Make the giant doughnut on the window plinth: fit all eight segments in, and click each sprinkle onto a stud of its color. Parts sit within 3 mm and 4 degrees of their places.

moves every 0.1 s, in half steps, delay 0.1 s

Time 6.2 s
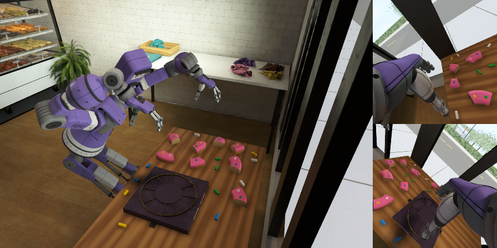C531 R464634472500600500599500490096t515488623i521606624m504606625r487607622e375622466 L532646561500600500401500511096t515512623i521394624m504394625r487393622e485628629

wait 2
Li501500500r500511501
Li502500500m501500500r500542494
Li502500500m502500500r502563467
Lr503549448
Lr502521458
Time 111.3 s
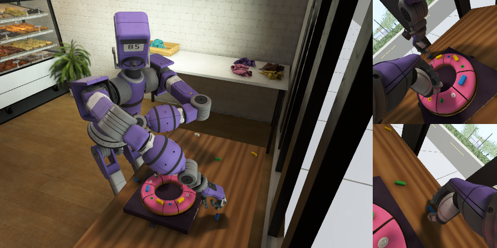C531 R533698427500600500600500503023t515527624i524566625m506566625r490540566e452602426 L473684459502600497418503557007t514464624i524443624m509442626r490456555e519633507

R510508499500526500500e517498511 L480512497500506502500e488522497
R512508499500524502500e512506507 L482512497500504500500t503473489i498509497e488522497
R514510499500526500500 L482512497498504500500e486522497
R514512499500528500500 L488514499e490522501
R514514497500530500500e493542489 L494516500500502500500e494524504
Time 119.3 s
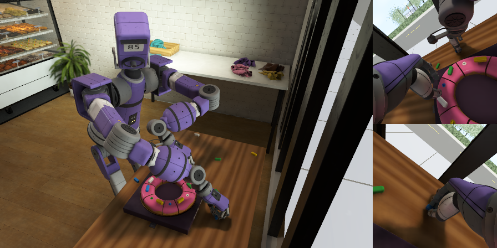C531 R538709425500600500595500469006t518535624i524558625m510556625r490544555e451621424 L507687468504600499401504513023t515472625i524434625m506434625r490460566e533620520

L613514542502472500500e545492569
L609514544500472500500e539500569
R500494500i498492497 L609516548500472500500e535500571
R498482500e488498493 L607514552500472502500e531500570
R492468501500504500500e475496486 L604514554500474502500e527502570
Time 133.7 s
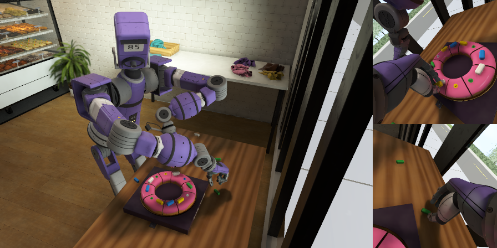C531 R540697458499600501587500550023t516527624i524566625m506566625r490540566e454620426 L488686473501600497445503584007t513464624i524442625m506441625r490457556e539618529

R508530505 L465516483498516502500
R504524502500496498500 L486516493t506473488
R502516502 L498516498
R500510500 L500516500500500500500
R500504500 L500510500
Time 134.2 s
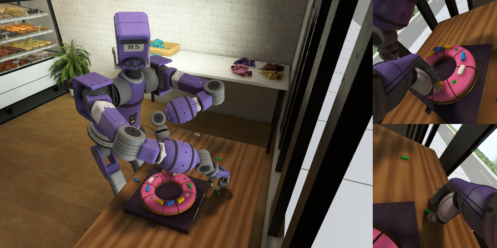C531 R541703459500600500584500554023t516527624i524566625m506566625r490540566e456625427 L483690471500600496451503587007t514463624i524442625m506442625r490457556e537621526

hold
hold
hold
R502508500 L500508502t506462479i496519492m499520489
R502516500 L500514504t507458475i496522490m499522487
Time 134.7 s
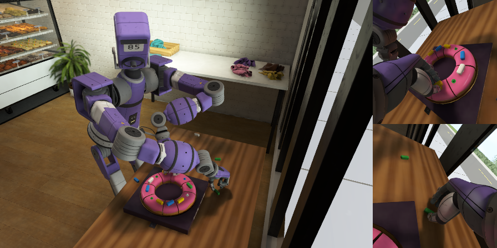C531 R541703459500600500584500554023t516527624i524566625m506566625r490540566e456626427 L483691471500600496452503587006t515463624i523441625m506442625r490457556e537622526

R502522500 L500514502t507458474
R502522500498498500500 L500508498i499525489
R502518500 L502506498t503459475i502527488m500518490
R500512500t499502500i500497500m500498500 L504506500t497461476i502529486m500515492
R500508498t499504500i500495500m500495500 L502506502
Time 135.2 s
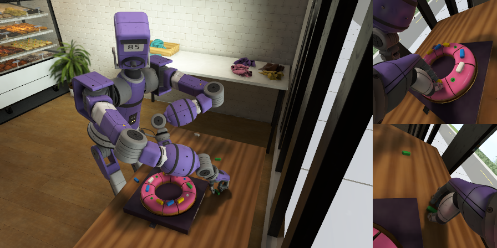C531 R541708459500600499584500555022t515528624i524565625m506565625r490540566e457629429 L484693471500600496452503587004t523462623i523439626m507446623r490457556e537623526

Rt500504500i500495500 L498510504t495460476i496527487
R500504498t500504500i500495500m500495500 L498518504
R500502500t500504500i500495500m500495500 L498526506t494459476i496526488
Rt500504500i500495500m500495500 L497532508
Rt500499500i500494500m500497500 L497534508t501467483i497518492m497515492
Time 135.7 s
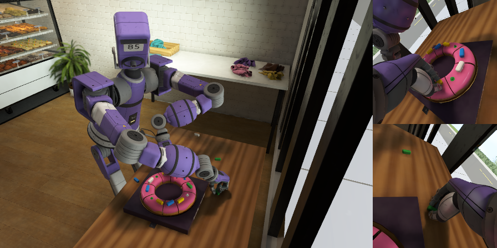C531 R541709459500600500584500554010t515533625i524558626m507558626r490540566e457630429 L483694471500600495452505587005t519462624i522440626m508443625r490457556e537625526

Rt501509497i499496498m499496498 L502524506t501488496i501507498m499507497
Rt503527489i497489495m499489494r500500497 L502510502t502502500i501500500m500501499
Rt506542477i496482490m499482489 L500504500t501503500i501499500m500501499
Rt506543475i496479489m499480488r500500497 L500500498t500503500i501499500m500500499
Rm500479488r500500497 L500498498t500503501i501498500m500499500
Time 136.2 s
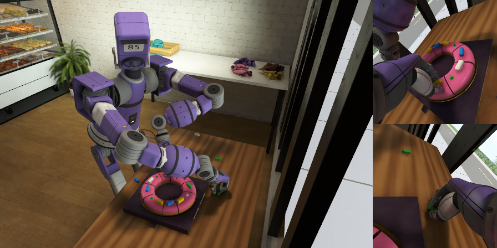C531 R541709459500600500584500554006t514535624i526555625m504557625r490540563e457630429 L483694471500600496452503587010t521464623i525438626m508441624r490457556e537625526

Rt508543475i493480490r500500497 Lt499507501i500495500m500496500r500501502
Rt508541476i496477489r500500497 Lt496508500m500493500r500501505
Rr500501497 Lt496505500i499498499m499494500r500501505
Rt506539478i496478489m500480488r500501497 L500500500502498498500t496502500m498497501r500501506
Rt505535482i495480491m500482490 L498496498507492492500i499501500r500501505
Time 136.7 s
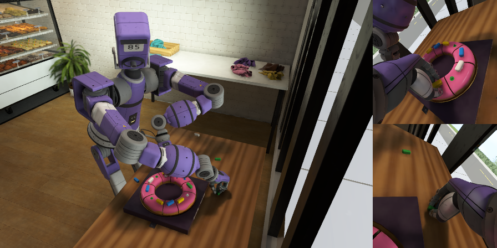C531 R541709459500600499584500554006t515536623i525556625m505557625r490541558e457630429 L483694471500600497451503587023t517472624i524434625m507434625r490459562e536625526

Rt505533484i495482492m500483491r500501498 L494494494513484485500t498500500r500501504
Rt505531486i494484493m498484491 L493492491517480481500
Rt506530486i494485493r500501499 L492492493517482481500t499498500i500503500m500503500r500500501
Rt505529487m504487493r500501499 L496496498511488487500t500496500i500506500m500505500
Rt504529488 L498500500t500496500i500506500m500505500
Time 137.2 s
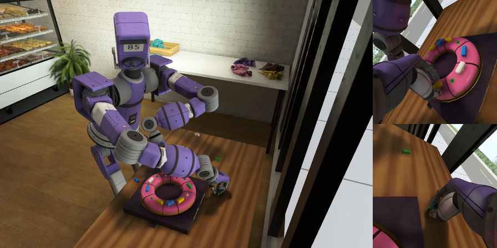C531 R541709459500600500584500554006t515535624i522557626m504556624r490542556e457630429 L482692470514599510440500580018t515471624i524437626m506437625r490460566e528624514

Rt503528488m501488494 Lt500496500i500506500m500505500
Rt502528488i499485493m499489494 Lt500496500i500506500m500505500
Ri499485494 Li500501499m500505500
R500500500t502527488 L500502500t500501500i500502499m500501500
Ri497486494 Lt501490497i499507498m500504498r500500499
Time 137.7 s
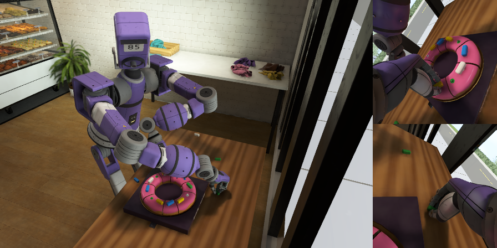C531 R541709459500600500584500554006t515535624i524556625m507557625r490543555e457630429 L483693470514599510439501580011t515468625i524442626m506442626r490460566e528625514

Lt502479492i498512496m499509495r500500497
Lt503469486i496517493m499514492
L502500502497500508500t506460477i495523489m498520488r500500497
L504500502493500516500t506459477r500500497
L508498505488498525500t506459477i496525488m498521488
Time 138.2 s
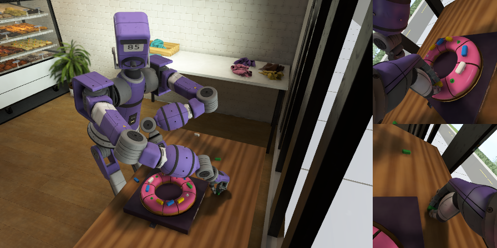C531 R541709459500600500584500554006t515535624i524556625m507557625r490543555e457630429 L483693470509599508439499580006t515464623i522443626m507443625r490460561e530625517

L510500505484498531500r500500497
L510502505484500527500
L510502503488500521500t506459476r500499497
L506506502
L502510500
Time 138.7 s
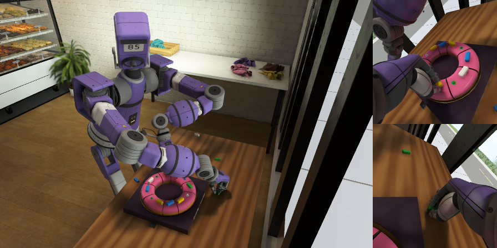C531 R541709459500600500584500554006t515535624i524556625m507557625r490543555e457630429 L484692471489599497439495579006t515464623i523443626m505444625r490459557e538628530

L500512502r500499499e500502500
L500516504500500500500e500504500
L500522504e498510500
L500528506e498516502
L499534508e498520502
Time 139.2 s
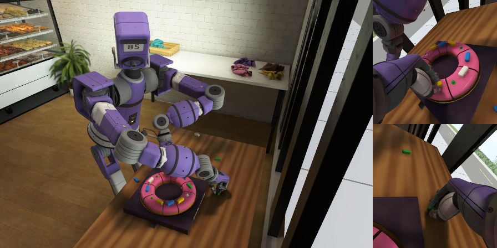C531 R541709459500600499584500554006t515535624i524556625m507557625r490543555e457630429 L484694471489599496439496580005t516464623i523443626m505444624r490458556e538629530

L499538508t504468484i497519492m500515492r500499500e498522502
L500524506t501488496i499506498m500505498r500499500e498512500
L500514504t500499500i501499500m500499501r500501500e498504498
L502508502t500501500i501498500m499498501r500501500e500500498
L500502500i500498500m499497501
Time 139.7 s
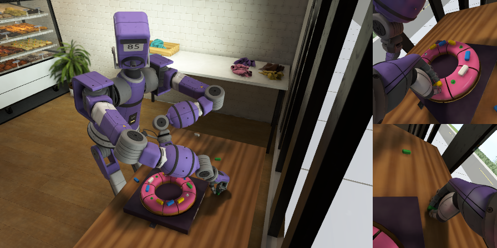C531 R541709459500600500584500554006t514535624i524556625m507557625r490543555e457630429 L484695471489599496439496579009t516467624i523441626m505444623r490458556e538629530

L500500500t500501499i500498500m499497501
Lt500504499i500493500m500493501r500500501
Lt499506500m501490501r500501505
Rt504526489 Lt499504501i501496500m501489502r500502506
Lm502491502r500502506
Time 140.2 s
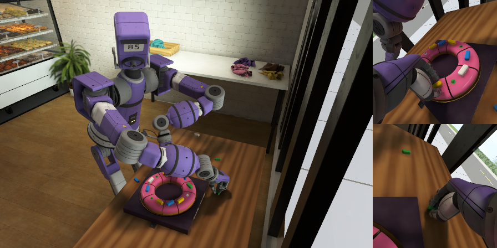C531 R541709459500600499584500554006t515535624i524556625m507557625r490543555e457630429 L484694471489599497439496579022t515472624i523434626m505436624r490459561e538629529

R500500500 Lm502492503r500500505
R500494500 L502498500r500500503
R498484500 L500492500
R496468498 L500480500r500500501
R490452495 L494470500500506500500m500501500
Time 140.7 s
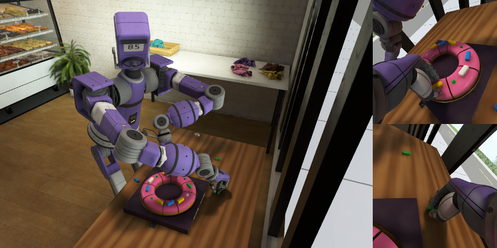C531 R541706459500600499584500554006t515535624i524556625m507557625r490543555e456628428 L484692471489599497439495579026t515473624i523434626m507428627r490460566e538628530

R476436492502496500500e474456476 L480470501500524498500m499505499
R457428487502492500500 L464474503500544498500m499505499
R435434477502488500500 L452484505500558496500e500468496
R418444470502486500500 L446492504500564496500e497468492
R400458465502484500500 L442498504500568494500e495474488
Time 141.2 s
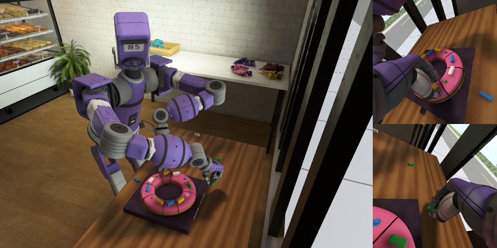C531 R529689454501600500580499560006t515535624i524556625m507557625r490543555e443617419 L475687472491600501474497596024t515473624i523434626m506433626r490460566e538620529

R386470462502482500500 L441502506498570494500m500501500e495480488
R381482459502480500500 L443504508498568496500e493482487
R379492457502480502500 L443508506496566498500e489480483
R379498457504480502500 L445514506496564498500
R381502459504478502500 L447520506496562496500
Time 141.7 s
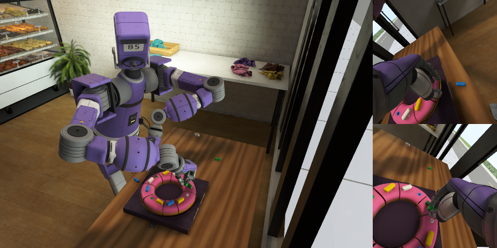C531 R498684444501600502569498573006t515535624i524556625m507557625r490543555e413617413 L460688473497600502533499594023t515473624i524434626m506434626r490460566e535615524

R385504460502480500500 L451530507496558498500
R392508462502482502500 L458538505498552498500
R414512470502484502500 L470542504498538500500
R433516477502488502500 L482542503498526500500
R461516485 L490538503498514500500e496538496
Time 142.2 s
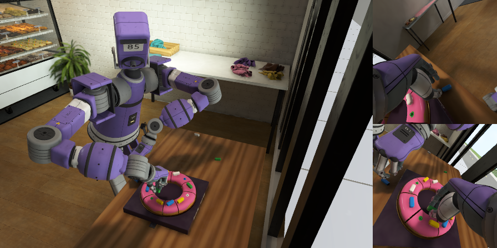C531 R474686435501600504557497582006t515535624i524556625m507557625r490543555e392620415 L450698474500600500568500573023t515473624i524434626m506434626r490460566e530617517

R480516493500496502500 L496530502500506500500e502544504
R494516498e502498498 L498520500e504536506
R498516500e504496498 L500514500e504526506
Le502514504
R500504500
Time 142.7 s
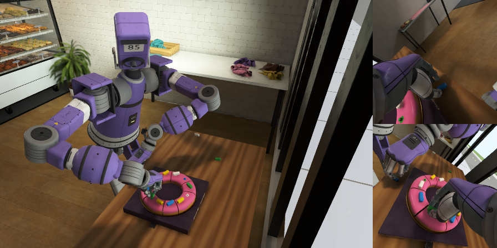C531 R471690434500600504556497583006t515535624i524556625m507557625r490543555e391620415 L450703475500600500570500571023t515473624i523434626m506434626r490460566e531624518

hold
L500500500
Rt505531486i497484493m498485492 L500502500
R504506500t506540477i496479489m498480488 L498508500
R506510500t507542476i495478489m499479488 L494516500
R504514500t507543476i495477489m500479488 L494522500
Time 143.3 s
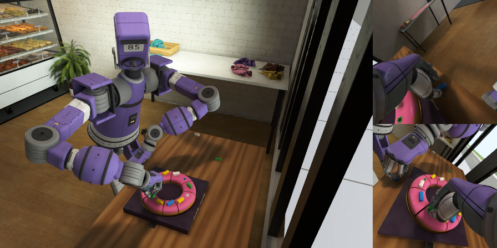C531 R472691434500600504556497583006t515535624i522556625m505556624r490543555e392620415 L449704475500600500570500572023t515473624i524434626m506434626r490460566e530626518

R500512500i496476488 L496522500498502500500e499532508
R500508502 L498518500e501534512
R500506504 L500512500500500500500t500498500i500504500m500503500e503528510
R500506502 L500510500t500495500i500506500m500506500
R502506498 Li500507500
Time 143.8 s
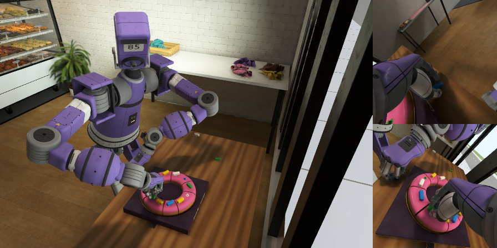C531 R472693435500600503556497583005t515535624i524556625m506557625r490543555e392621415 L449709475500600500570500571018t515471624i524438626m506437626r490460566e530633519

R500508498 L502502500t500496500i500507499m500506499
R498512498 Lt500496500i500507499m500506499
R496520496 Lt500501500i500506500m500505500
R496528496 Lt501491497i499504498m500503498
R496534494 Lt503472489i497511495m499510494r500500497
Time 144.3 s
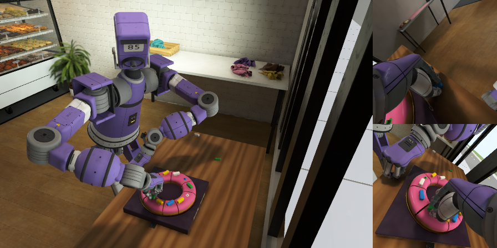C531 R472694435500600504556497583005t515535624i524556625m506556624r490543555e393621415 L449709475500600500570500571009t515469625i524446626m507444625r490460566e530633520

R497536492t504534483i496483492m499484491 Lt506458478i496517491m498516490
R498526494t501512496i498494498m500494498 Lt507457475i496521489m498519488r500500497
R498512500t499500500i499501500m499500500 Lt507457476i494522489m496521488r500500497
R498506502t499499500i499501500m499501500 Lt507458476r500500497
R500500500t500499500i500502500m499502500 Lt508458476r500500497
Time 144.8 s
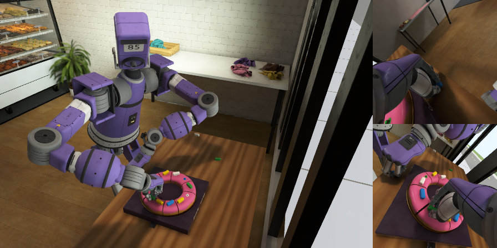C531 R472694434500600504556497583009t515533624i524557625m506558625r490543555e393622415 L449709475500600500570500571006t514465624i525445625m507443625r490460561e530633519

Rt500499499i500503500m500502500 Lm497522487r500500497
R500500502t500496500i500506500m500506500r500499502
Rt500494500i499507500m500507500r500499505 Li493521489r500499498
Rt500496500r500499505
Rr500499506 Lt509460478i494520490m498521488r500499499
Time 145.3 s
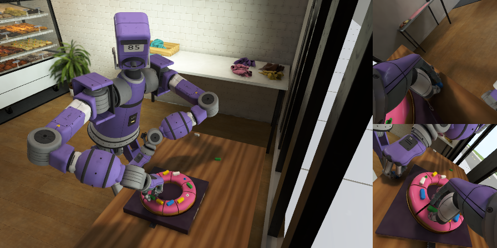C531 R472694435500600503556497583022t515527624i524565625m506566625r490542560e393622415 L449709475500600500570500571006t514465624i525446625m507443625r490459557e530633519

R500498500r500499505 L500492500t508463481i495518491m498519489r500499499
R500494500r500499504 L500482500t508466483i496517492m499517491
R498488498t500500501m500500501 L504462498t506468485m500514493r499499499
R496482498500502500500r500500501 L512446497t502469486m502510496
R492476497500504500500r500500501 L528430494500496500500t499470486i494517492m503509495
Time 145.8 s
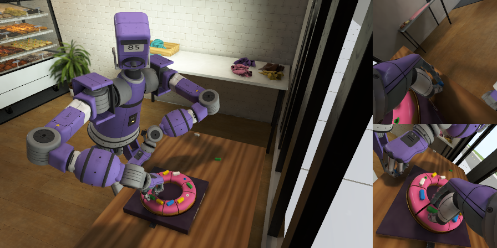C531 R472692434500600504556497583023t515527624i524566625m506566626r490540565e392621415 L450702474500600500570500571006t519466624i528445625m506445625r489457556e532627520

R484472497500506500500t500501500 L549424491500494502500t499470487i493516493
R472468494498512500500 L579432484500492502500t500471487i494516493m499512493e531406546
R463468489498516500500 L606448477500490502500t501472488m498512494e530406558
R453474487498520500500 L624468475500486502500e526420564
R445480486498522500500 L634486474500486502500t502473488i496516493e520440560
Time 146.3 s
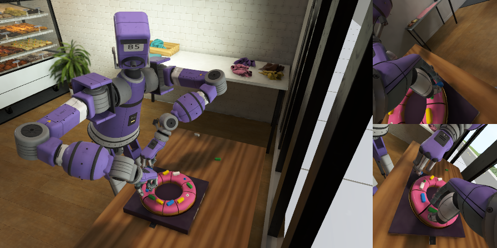C531 R464684432500600502565498576023t515528625i524566625m506566626r490540566e380619419 L472687470499600499564501577007t516466624i524444625m506444625r489457556e539605532

R449482486498522500500 L630498473500486502500
R453484487500520502500 L624504475500486502500
R459488487500518502500 L604508479500488502500
R465492489498516502500 L579510486500492502500
R471498492498512502500 L551510492
